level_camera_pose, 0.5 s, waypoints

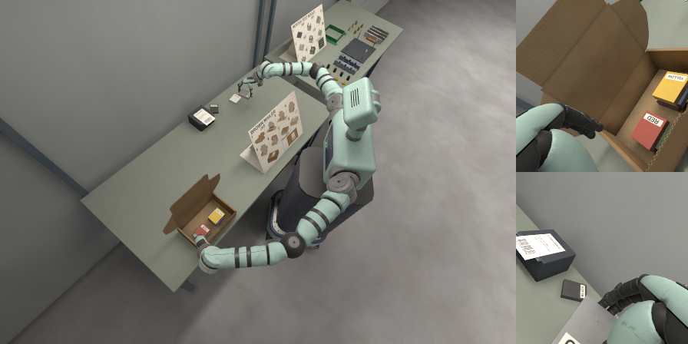R 45 1075 1137, -9 98 -20, -92 0 40, 66, tips 13 -3 105, 18 76 106, 3 76 105. L -108 1082 231, 0 100 0, 62 0 -78, 81, tips 12 10 103, 18 -87 105, 3 -90 106. Base. Camera 2045, 10 87 48, 99 -11 0
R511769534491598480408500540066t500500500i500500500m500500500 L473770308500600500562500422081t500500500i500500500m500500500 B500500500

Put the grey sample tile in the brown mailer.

R492751503491597479407499537052t501512502i500492501m500496500 L473771307t500501500i500499500
